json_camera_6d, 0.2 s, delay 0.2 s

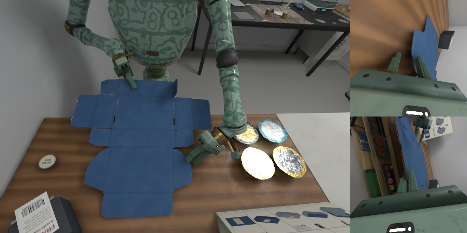R -182 -133 699, 47 88 -8, 10 -15 -98, 3. L 66 165 591, -69 69 19, -60 -41 -69, 40. Base. Camera 1395, 8 -61 -79
{"right": {"position": [-0.182, -0.133, 0.699], "rotation": [0.875, -0.457, 0.160, 0.103, -0.147, -0.984], "gripper": 0.003}, "left": {"position": [0.066, 0.165, 0.591], "rotation": [0.397, 0.591, -0.702, -0.600, -0.411, -0.686], "gripper": 0.040}, "base": [0.000, 0.000, 0.000]}

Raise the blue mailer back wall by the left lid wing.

{"right": {"position": [-0.182, -0.134, 0.699], "rotation": [0.875, -0.457, 0.160, 0.101, -0.151, -0.983], "gripper": 0.000}, "left": {"position": [0.046, 0.167, 0.572], "rotation": [0.397, 0.591, -0.702, -0.600, -0.411, -0.686], "gripper": 0.000}, "base": [0.000, 0.000, 0.001]}
